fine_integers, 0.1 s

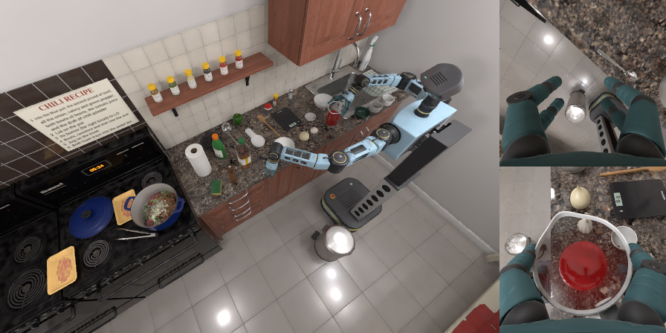R 475 80 163, 6 64 -77, 100 -9 0, 112, tips 19 -66 129, 19 67 129, -19 61 132, -19 -62 132. L 331 740 123, 8 7 -99, 64 -77 0, 57, tips 19 37 131, 19 -36 131, -19 -37 131, -19 37 131. Base. Camera -172 1110 1186, 48 -22 -85, -52 -85 -7
47519,8035,16330,-19125,-17387,-6902,11170,1890,-6630,12885,1857,6700,12904,-1857,6061,13201,-1857,-6188,13177,33113,73976,12310,-29148,-10596,-1496,5721,1857,3692,13118,1857,-3649,13104,-1857,-3670,13142,-1857,3673,13095,0,0,0

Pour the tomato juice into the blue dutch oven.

47444,7951,16573,-19121,-17396,-6930,10198,1707,-4424,13387,2007,2400,13404,-1657,761,13101,-1657,-1188,13277,32995,73927,12359,-29153,-10597,-1461,5764,1857,3694,13111,1857,-3681,13106,-1857,-3702,13143,-1857,3689,13126,-1635,-109,-21
